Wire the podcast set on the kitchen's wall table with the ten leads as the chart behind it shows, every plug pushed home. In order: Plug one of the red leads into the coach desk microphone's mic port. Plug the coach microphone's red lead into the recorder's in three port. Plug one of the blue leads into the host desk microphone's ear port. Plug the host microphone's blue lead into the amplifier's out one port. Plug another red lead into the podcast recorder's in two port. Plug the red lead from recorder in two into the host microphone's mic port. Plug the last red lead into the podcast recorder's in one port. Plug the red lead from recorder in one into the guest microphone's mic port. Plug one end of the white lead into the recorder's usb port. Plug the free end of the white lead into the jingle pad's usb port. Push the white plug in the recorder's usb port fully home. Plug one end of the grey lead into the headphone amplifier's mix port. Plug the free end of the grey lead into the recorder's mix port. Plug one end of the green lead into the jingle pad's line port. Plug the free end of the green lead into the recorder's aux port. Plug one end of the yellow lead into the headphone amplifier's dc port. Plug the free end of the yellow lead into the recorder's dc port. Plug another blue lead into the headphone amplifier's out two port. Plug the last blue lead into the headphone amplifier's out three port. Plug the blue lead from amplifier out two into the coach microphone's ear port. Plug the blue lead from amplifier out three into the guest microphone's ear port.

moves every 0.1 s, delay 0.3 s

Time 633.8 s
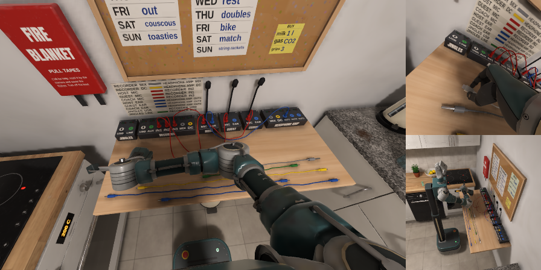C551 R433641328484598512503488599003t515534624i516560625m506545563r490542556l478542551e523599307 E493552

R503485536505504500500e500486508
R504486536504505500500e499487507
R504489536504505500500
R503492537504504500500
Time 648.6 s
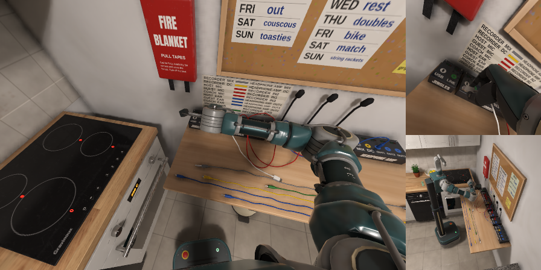C551 R510623370505597522522477595003t515534624i516560625m507545563r490543556l478542551e581579308 E493552

R498503511493497482500
R498503511493497482500
R499503511493497482500e473489513
R499503512493497482500
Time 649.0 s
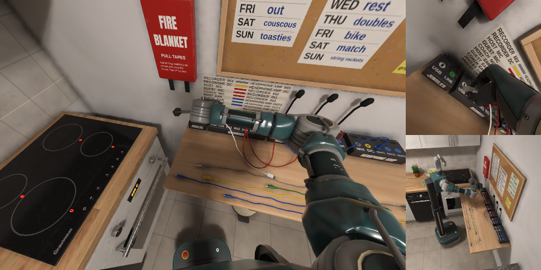C551 R510624375529595513512482598003t515534624i516560625m507545563r490543556l478542551e571576313 E493552

R499503512493497482500
R498504511492497482500
R498504511492497482500
R499504511493497483500
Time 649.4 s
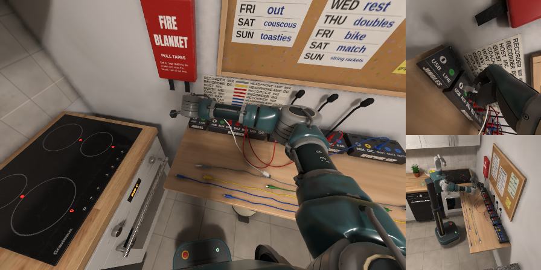C551 R511625379549587506505490599003t515534624i516560625m507545563r490543556l478542551e563573317 E493552

R499504510494497484500
R499503507496498488500
R499501504497499492500
R500500501499499496500
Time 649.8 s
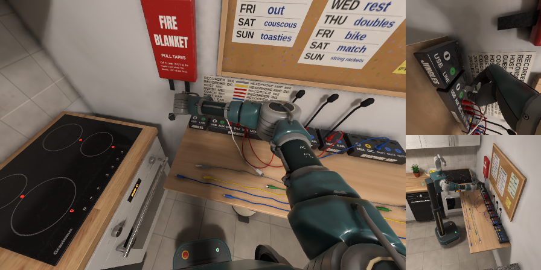C551 R512626385571571499500501600003t515534624i516560625m507545563r490543556l478542551e549572320 E493552

hold
hold
hold
hold
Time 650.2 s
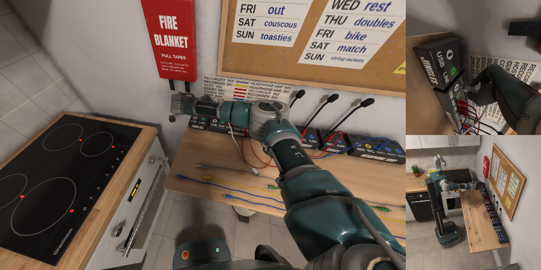C551 R513627386576565499498504600003t515534624i516560625m507545563r490543556l478542551e545572320 E493552

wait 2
R503505498501498499500t502522492i504479492m500500501r500500501l501499501
R506511497502497498500t503530487i506471487
R506513497502497498500t503530486i505471486
R502509498t504530486r500500499
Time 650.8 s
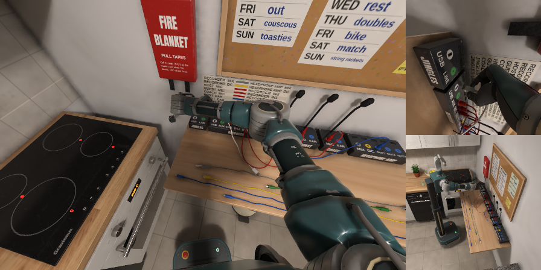C551 R513627386576565499498503600003t515534624i516560625m507545563r490543556l478542551e545572320 E493552

R499504498i506471486m500500499
Rl500501499
hold
R499499499
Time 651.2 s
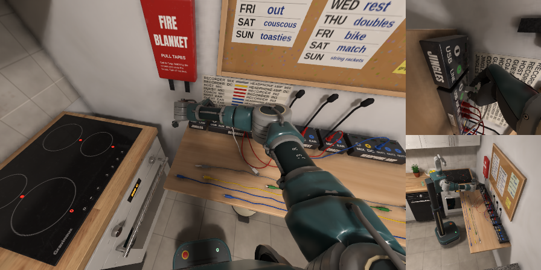C551 R515632386577564503495502600002t513536624i516560625m507545563r490543556l478541551e547574320 E493552

hold
hold
Rt507530487
hold
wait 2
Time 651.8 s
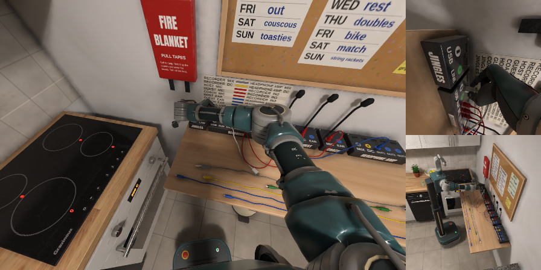C551 R515632386577564503495502600002t513536624i516560625m507545563r490543556l478542551e547574320 E493552

R499500499503506500500
R500500499506512500500
R499501499508515499500
R499500500507514499500
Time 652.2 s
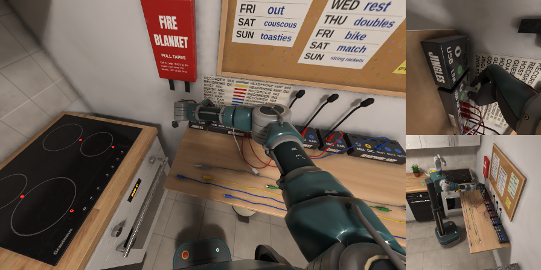C551 R515631386577564503495501600002t514535624i516560625m507545563r490543556l478542551e547574320 E493552

R499500499505509500500
R500499499502503500500
hold
hold
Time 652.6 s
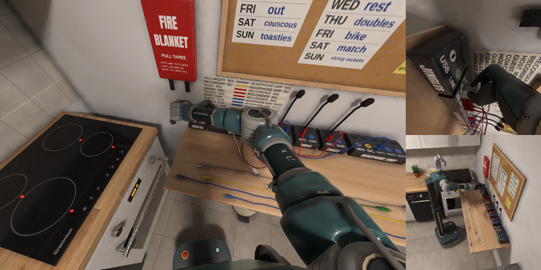C551 R515632386577564494516491598002t514535624i516560625m507545563r490543556l478542551e539577319 E493552

hold
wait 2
R500500499497500501500e497496501
R500501500495500502500
R500502500496500502500
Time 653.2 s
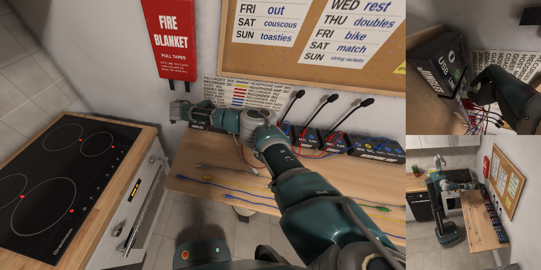C551 R515632386577564494516491598002t514535624i516560625m507545563r490543556l478542551e539577319 E493552

R499503499
hold
hold
hold
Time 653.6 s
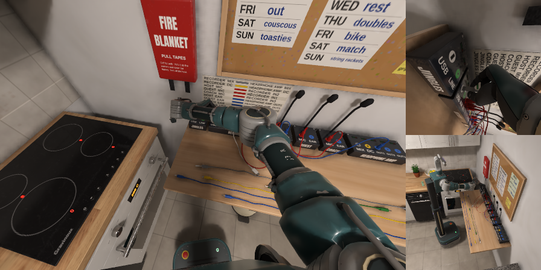C551 R515633386576565491516496599002t514535624i516560625m507545563r490543556l478542551e539576319 E493552

hold
R500503498502500499500
R499506497504500499500
R499509495504500499500t508530486
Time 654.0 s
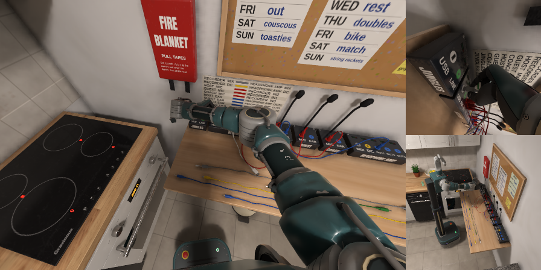C551 R515633387575565491516496599002t514535624i516560625m507545563r490543556l478542551e538577319 E493552

R499511495
R500513495501500500500
R500514495
R501513495t506528487i506469485
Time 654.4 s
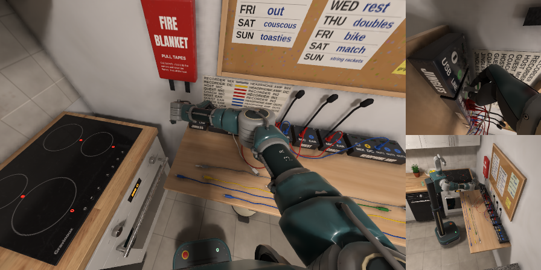C551 R515634387576564494516491598002t512536624i515560625m507545563r490543556l478542551e538578319 E493552

hold
R502506498
R502501500
R501498499
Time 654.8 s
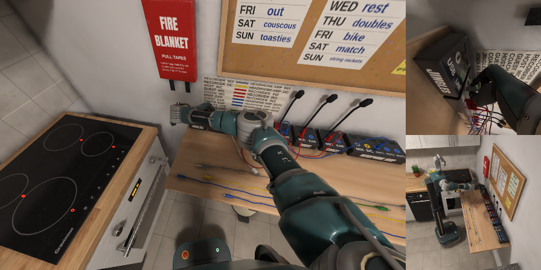C551 R514636387576564495516489598000t510538623i515562626m507545563r490543556l478542551e538579319 E493552

hold
hold
hold
R499499498t504514495i502483494
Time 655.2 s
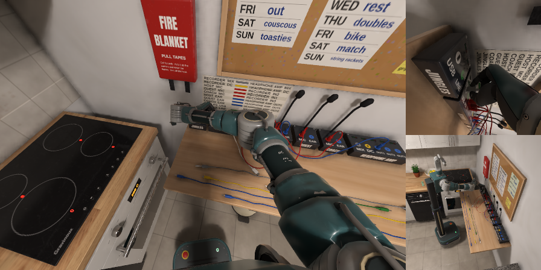C551 R515636386576565494516491598000t510538623i516561626m507545563r490543556l478542551e538578319 E493552

R499499499t499500500i500499500
Rt500499500i500501500
Rt500499500i500502500
Rt501499500i500502500
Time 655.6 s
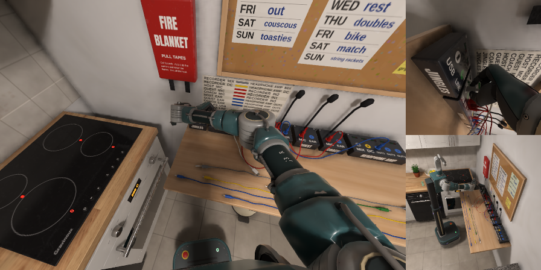C551 R515636386576565494516491598001t510537623i516562626m507545563r490543556l478542551e538578318 E493552

Rt501498500i500502500
Rt503493500i500503499m500499504r500500503l500498503
Rt504493501i499502499m500499506r500499503l500499503
Rt504495501i499500499m500501507r500498507l501498506
Rm500500506r500499504l501499503
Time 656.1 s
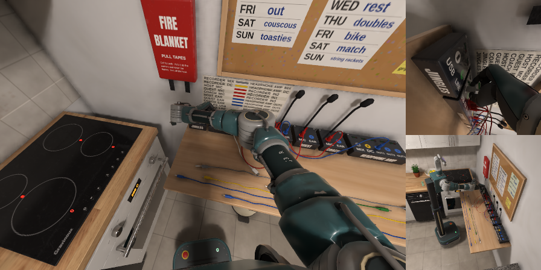C551 R515636386576565494516491598005t510535623i516565626m507545563r490543556l478542551e538578319 E493552

Ri500499500m500500502
Rt501500500m499500502r500500502l500500502
Rm499500502
hold
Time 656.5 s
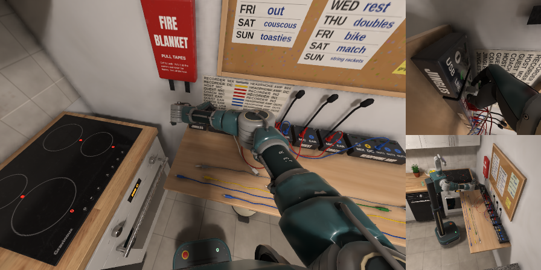C551 R515636386576565494516491598012t514528624i515566625m507544570r490541562l479540556e538578319 E493552

Rm500500502r500500502l500500502
Rm500500502
Rr500500502
Rr500499501l501499501
R499499499498500500500
R501499500494500500500
R502498501490500501500
R502499501489500502500
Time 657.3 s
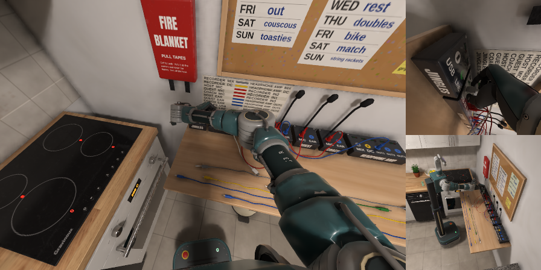C551 R515636386576565493516492598012t515528624i515566625m506544574r490540566l479539560e538578319 E493552

R501499500491500502500
R500499499
hold
hold
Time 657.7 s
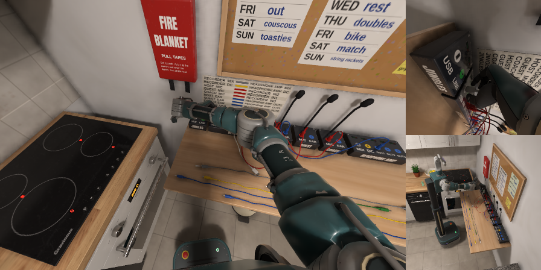C551 R516635387575565484516506599012t515528624i515566625m506544574r490540566l479539560e537577319 E493552

Rt500504500i500496500
hold
Ri500496500
Rt500503500i500495500
Rt500503500i500495500
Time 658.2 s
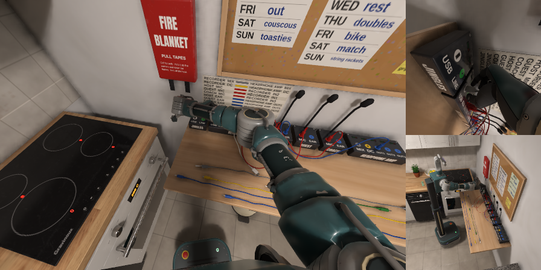C551 R516635387575565484516507599008t515531624i516564625m506544574r490540566l479539560e537577319 E493552

Rt500504500i500495500
Rt501504499i501495498
Rt501509497i502491496m500500497r500501498l500500498
Rt502513495i503486494r500500497
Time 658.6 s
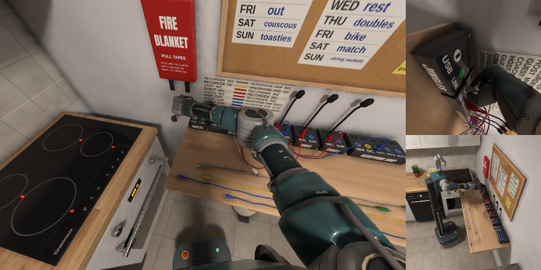C551 R516635387575565484516507599005t515532624i515561626m506544574r490540566l479539560e537577319 E493552

Ri502487495m500500497l501500497
Rt501513496m500500497r500500497
Rm500500497r500500497l501501497
Ri502487496m500500497
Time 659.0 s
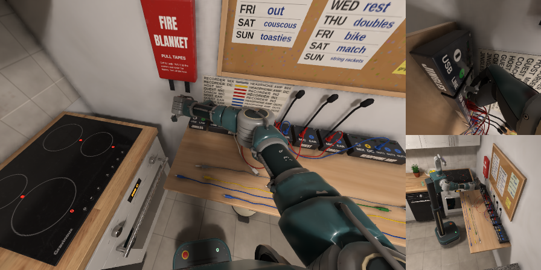C551 R516635387575565484516506599003t515534624i516559625m506544571r491540563l479539557e537577319 E493552

Rm500500497r500500497l500500498
Rm500500497l500500498
R499499498502500499500m500500497r499500497l500500498
R499500497505500498500
R498500497506500498500m500500497r499501498l500501498
R499500497504500499500
